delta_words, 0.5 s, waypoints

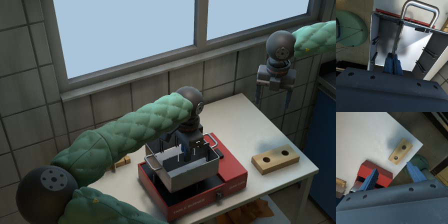R 320 922 1142, 0 100 0, 96 0 -29, 80. L 43 994 975, 0 100 0, -48 0 88, 2. Camera 1985, -1 64 77, 100 1 0

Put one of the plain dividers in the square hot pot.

R right 0 L down 13 close 2
